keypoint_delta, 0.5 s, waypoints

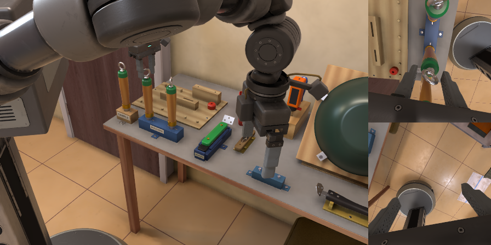R 136 402 493, 0 100 0, 14 0 -99, 110. L -135 538 1095, 0 100 0, -65 0 -76, 43. Base. Camera 771, 0 57 82, 100 0 0

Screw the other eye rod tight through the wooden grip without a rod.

R500500500 L499499499566501490438500511 B500500500
